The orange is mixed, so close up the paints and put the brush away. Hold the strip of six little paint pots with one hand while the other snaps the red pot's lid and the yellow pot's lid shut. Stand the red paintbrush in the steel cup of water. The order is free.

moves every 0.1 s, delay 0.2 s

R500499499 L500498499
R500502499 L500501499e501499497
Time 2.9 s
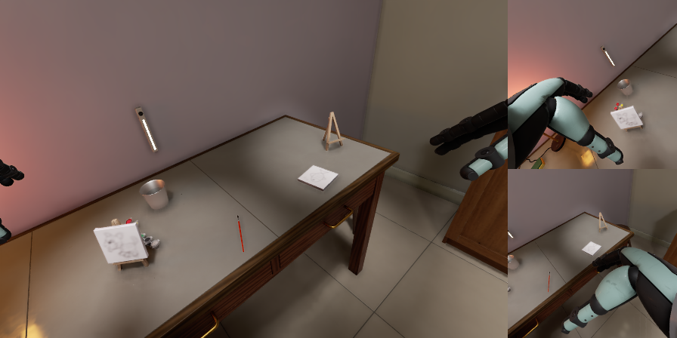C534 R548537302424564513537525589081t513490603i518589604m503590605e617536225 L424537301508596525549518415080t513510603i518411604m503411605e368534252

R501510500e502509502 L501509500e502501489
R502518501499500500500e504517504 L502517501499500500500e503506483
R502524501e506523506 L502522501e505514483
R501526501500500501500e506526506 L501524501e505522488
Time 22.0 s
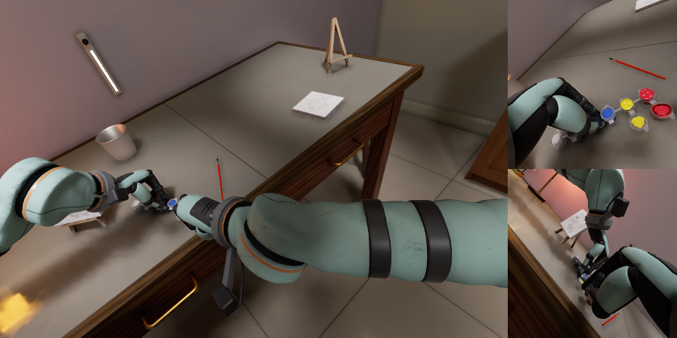C543 R458579304457585531431447550000t518537568i515540604m505537562e564550260 L437585324529596499496500400000t512468605i514457606m505463558e366554254

hold
hold
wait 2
L500499499
L500499500
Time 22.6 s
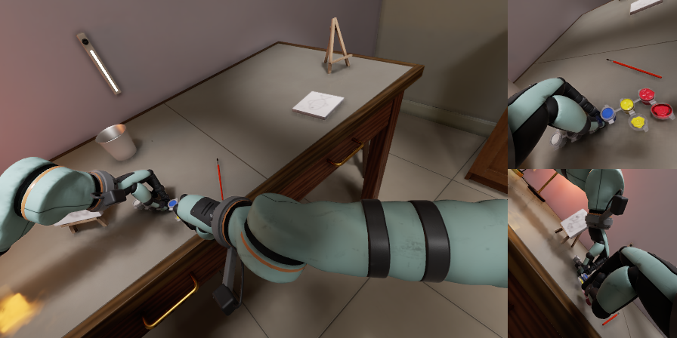C543 R458579304457585531431447550000t518537568i515540604m505537562e564550260 L437585324529596498495500400000t512468605i514457606m505463558e366553254

hold
hold
hold
R495502498500503500500
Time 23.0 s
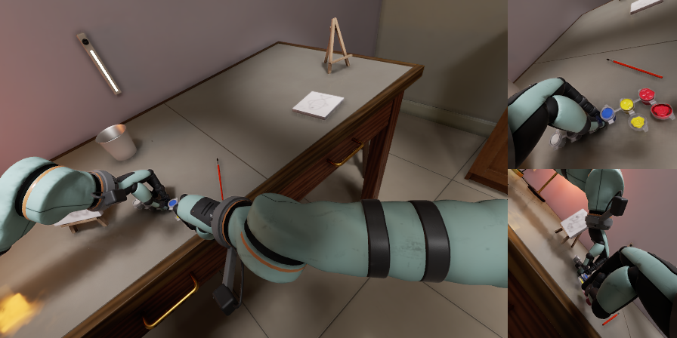C543 R458579304457585531431447550000t518537568i515540604m505537562e564550260 L437585324529596498495500400000t512468605i514457606m505463558e366553254

R491507499500505500500
R490512503500505500500
R492514507500504501500
R496508509
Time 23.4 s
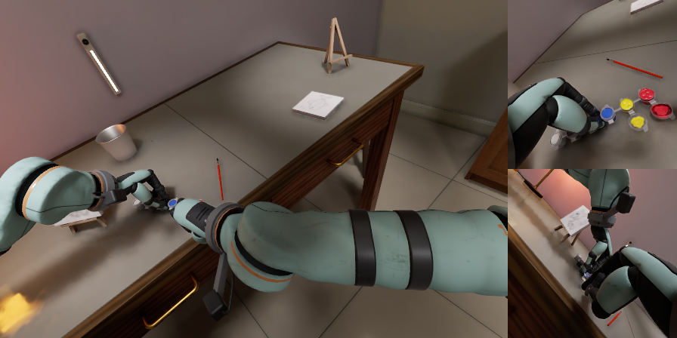C543 R455583305459585533434447553000t518537568i515540604m505537562e560554260 L437585324529596498495500400000t512468605i514457606m505463558e366553254

R501498510
R502492509
R502489509e498493502
R502489510e498493502
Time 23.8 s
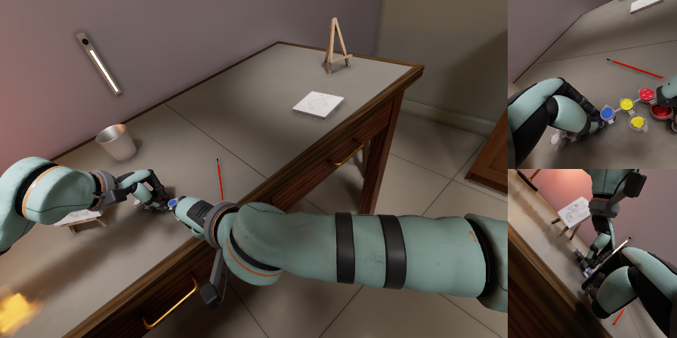C543 R454584310459585534435447555000t518537568i515540604m505537562e558555260 L437585324529596498495500400000t512468605i514457606m505463558e366553254

R503491511e497492502
R503492513i500499500e496491501 L500498499
R503494513i500500501e495493501
R502497511e495495501
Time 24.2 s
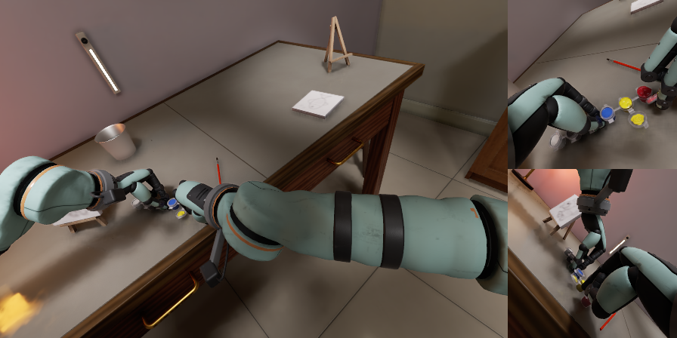C544 R455580315459585534435447555000t518537568i515540604m505537562e557551261 L437585324529596498495500400000t512468605i514457606m505463558e366553254

R502499509e496497501
R502499505e497499501
Re499500501
hold
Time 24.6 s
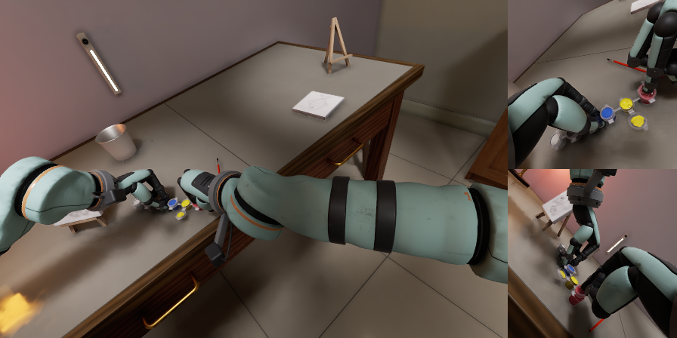C544 R456580320459585534435447555000t518537568i515539604m505537562e556549261 L437585324529596498495500400000t512468605i514457606m505463558e366553254

hold
R500500501
R500504502
R501507501
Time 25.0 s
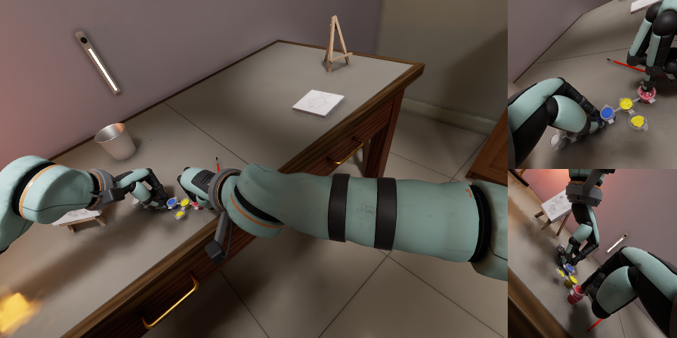C544 R456580320459585534435447554000t518537568i515539604m505537562e556549261 L437584324529596498495500400000t512468605i514457606m505463558e366553254

R501507500
R501508499i500501500
R500510499i500501500
R499510500
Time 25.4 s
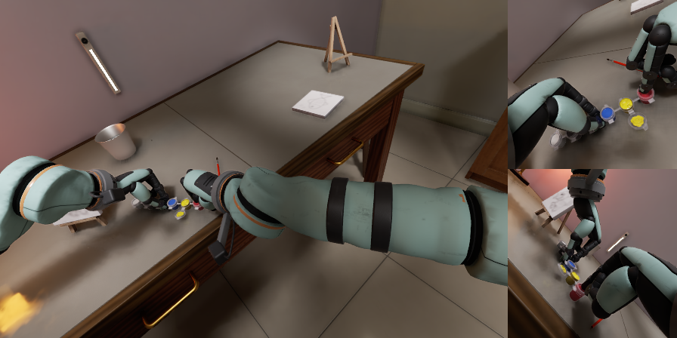C543 R456582321458584534435446554000t518537568i514541605m505537562e555551262 L437585324529596498495500400000t512468605i514457606m505463558e366553254

hold
Lt503492498i501503499m501500499
hold
hold
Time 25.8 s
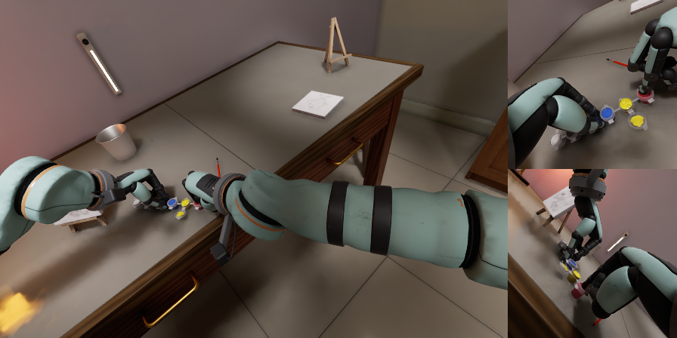C543 R456583321458584534436446554000t518537568i514541605m505537562e555552262 L437585325529596498495500400000t512467605i514456606m505463558e366554255

R499509500
R499511500i500499500
R499513500
R499514501i500498499
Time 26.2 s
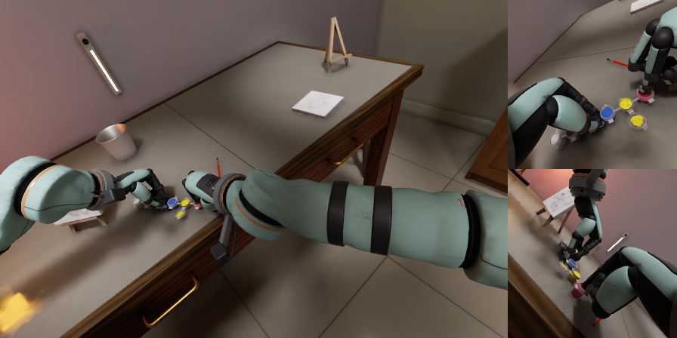C543 R456583321458584534436446554000t518537568i514542605m505537562e555552262 L437585325529596498495500400000t513467605i515456606m506463557e365554255

R498514501
Ri501495498
R498509501i501491497
R498503501498499498500i502489497
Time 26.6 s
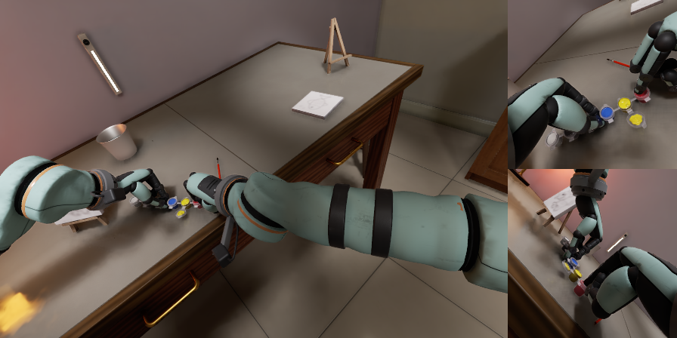C543 R456584321458584535436445554000t518537568i513550607m505537562e555554262 L437585325529596498495500400000t513467605i515456606m506463557e365554255

R498495499i502488497
R498487495500498498500i502489497
R497488484i501492497
R495495473i500497499
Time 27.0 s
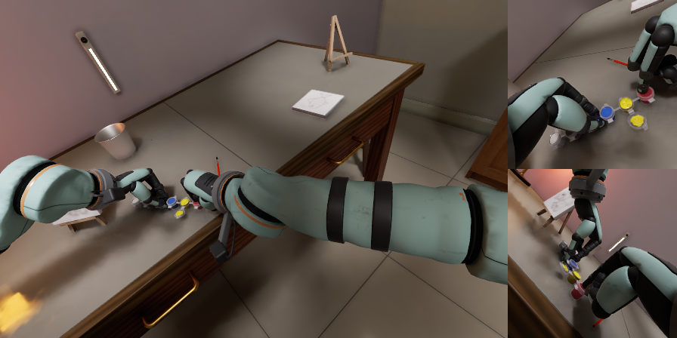C544 R455581320458585533434447553000t518537568i515539604m505537562e555548261 L437585324529596498495499400000t513467605i515456606m506463557e366553253

R493503469i500502501
R491506471i499504502
R487509483
R484511497
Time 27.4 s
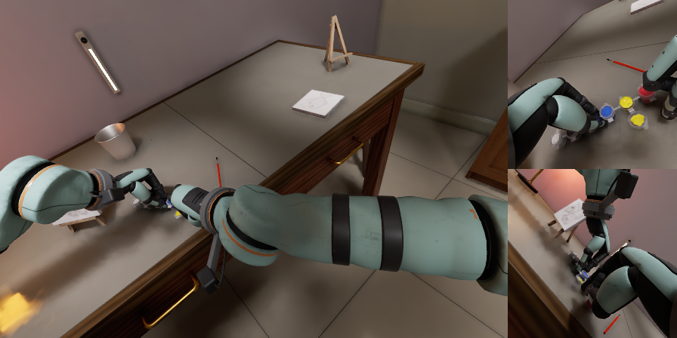C544 R452581308459585533433447552000t518537568i515539604m505537562e557553261 L437584324529596498495500400000t513467605i515457606m506463557e366553254

R488506506
R495498509
R499492509
R501489509
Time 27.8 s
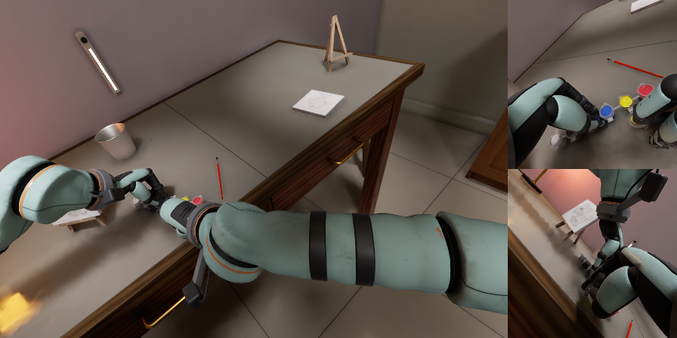C544 R447584310459585533433447552000t518537568i515540604m505537562e551554261 L437584324529596498495500400000t513466605i515457606m506463557e366553254

R502489510
R503491511
R503493512
R503494513
